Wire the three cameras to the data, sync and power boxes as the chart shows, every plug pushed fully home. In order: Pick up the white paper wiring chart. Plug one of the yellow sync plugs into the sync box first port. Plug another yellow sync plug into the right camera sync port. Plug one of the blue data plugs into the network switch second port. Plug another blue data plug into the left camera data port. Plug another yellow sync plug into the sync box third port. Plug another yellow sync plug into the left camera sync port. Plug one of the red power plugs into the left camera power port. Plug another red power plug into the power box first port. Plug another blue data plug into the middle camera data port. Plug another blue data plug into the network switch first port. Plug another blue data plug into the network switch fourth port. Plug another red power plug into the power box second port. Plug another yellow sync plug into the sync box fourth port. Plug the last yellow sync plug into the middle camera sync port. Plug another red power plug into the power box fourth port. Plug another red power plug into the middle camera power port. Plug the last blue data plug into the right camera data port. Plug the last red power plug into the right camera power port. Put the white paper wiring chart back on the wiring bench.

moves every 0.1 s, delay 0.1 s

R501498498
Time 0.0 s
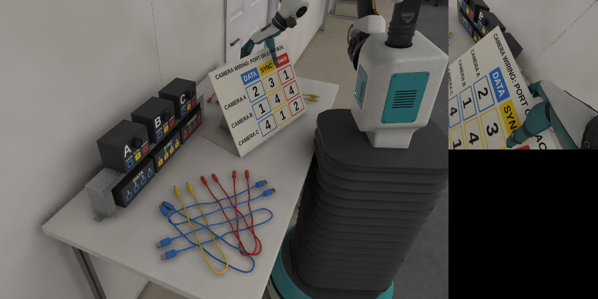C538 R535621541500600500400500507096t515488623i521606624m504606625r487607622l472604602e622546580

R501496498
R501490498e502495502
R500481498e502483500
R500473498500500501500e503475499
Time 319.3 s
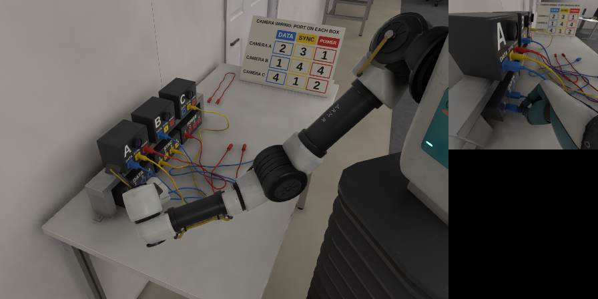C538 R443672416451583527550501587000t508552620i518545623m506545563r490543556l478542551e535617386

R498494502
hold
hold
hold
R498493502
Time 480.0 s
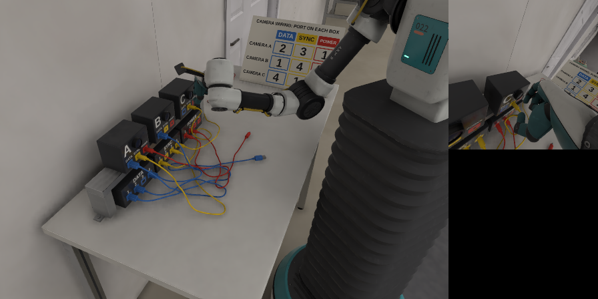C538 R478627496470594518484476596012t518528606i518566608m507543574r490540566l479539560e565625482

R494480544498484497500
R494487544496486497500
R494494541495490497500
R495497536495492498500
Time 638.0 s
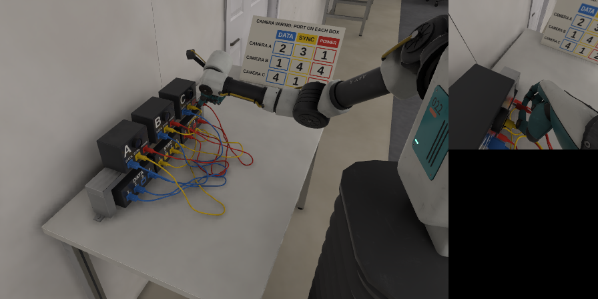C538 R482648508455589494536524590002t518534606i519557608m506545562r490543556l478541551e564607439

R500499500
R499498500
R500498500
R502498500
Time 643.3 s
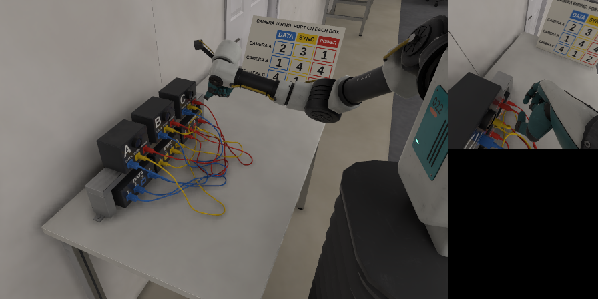C538 R489641507455589495536524590009t517530607i518564608m506544574r490540566l479540559e574607444

R509497497
R517496494500500501500
R527494490500500502500
R536493487
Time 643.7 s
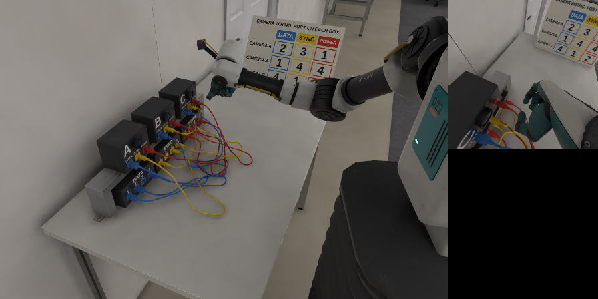C538 R495640504454589494536524590009t517530607i518564608m506544574r490540566l479540559e582607447

R540492486
R539491486500501499500
R531492490
R518495495
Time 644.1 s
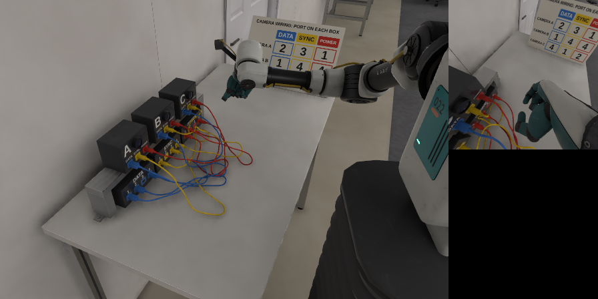C538 R506638499455589495537524590009t517530607i518564608m506544574r490540566l479540559e601598456

R509497499501500500500
hold
hold
hold
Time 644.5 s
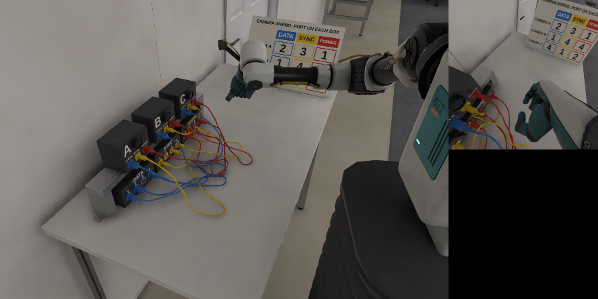C538 R507637499455589495537523590009t517530607i518564608m506544574r490540566l479540559e602596457

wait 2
R505497501
Rt501497504i499504506m500500505r500500501l500499500
Rt501486514i498517515m499501520r500498512l501498506
Rt502470517i500532516m498522542r499513541l501500526
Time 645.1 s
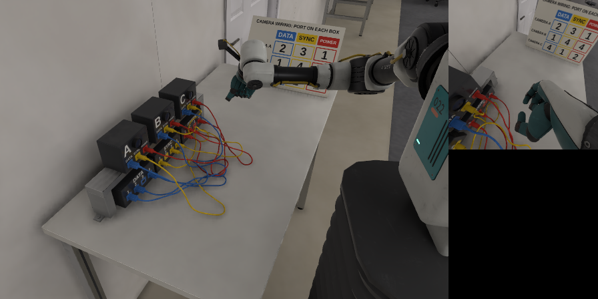C538 R507637499455589495536523590012t518528609i517567612m506543577r490540567l479539560e602596457

Rt500467512i502535508m498555544r497544553l497524545
Rt497472503i505522501m499553529r498561540l492558538
Ri504508499m500536508r499549515l492562516
Ri502502500m500518500r500527500l496537498
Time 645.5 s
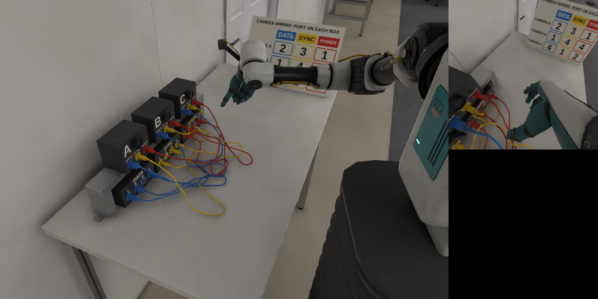C538 R507637499455589495536523590093t517491624i520604624m504594626r487588623l474577610e602596457

Rr500513498l500513495
Rl501505497
R505496502t500510501i500496501m500494500r500495499l501488504
R503487508500502500500t500516501i500488501m500488500r500488500l500475506
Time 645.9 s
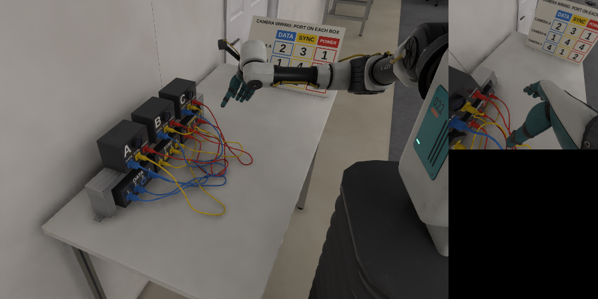C538 R507637499455589495536523590096t515488623i521604625m504606625r487606622l472601603e602596457

R500477516499503500500t500515501m500488500r500488500l500490505
R496466524497504501500t500512500i500492499m500488500r500488500l500491501
R494460529495504503500t499513500i500493499m500488500r500488500l501497499
R493456531494504505500t500513500i500490500m500488500r500488500l501492499
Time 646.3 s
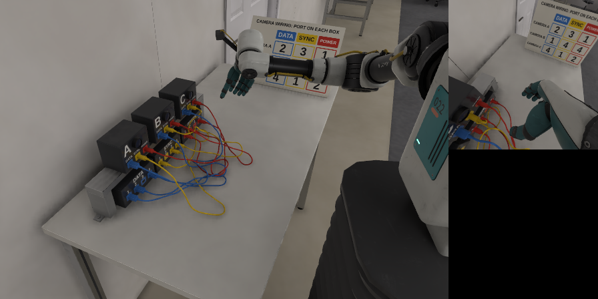C538 R504626508454589493540527587065t515509624i521590626m504588625r487588622l472580610e595592460

R493455531493504506500t500510500i500489500m500488500r500488500
R494456529492503507500t500502500i500489500m500493500r500495500
R494459526492503508500t500502500i500496500m500495500r500495500
R495464523493502508500t500502500i500495500m500496500r500497500
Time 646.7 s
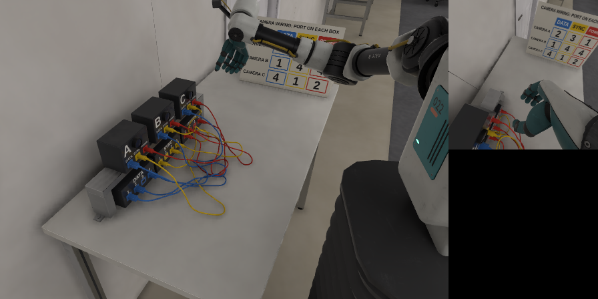C538 R499611518448584486541539583046t515517625i521578626m504578626r487578622l473577609e582586461

R496469519495501508500t500509498i500495499m500497499r500497500
R500480511497501505500t500501500i501497500m500498500
Rt500499500
Ri500501500
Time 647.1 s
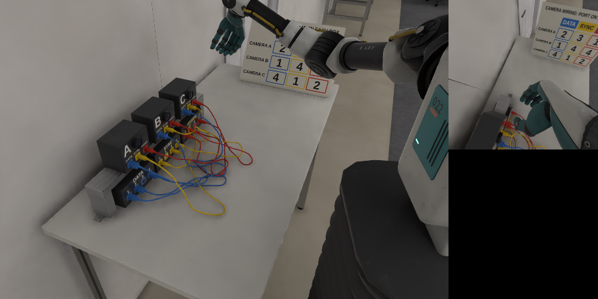C538 R496601525441579481538548579038t515522624i521574625m504574625r488575622l473577609e573581460

R507500498501501501500
hold
hold
hold
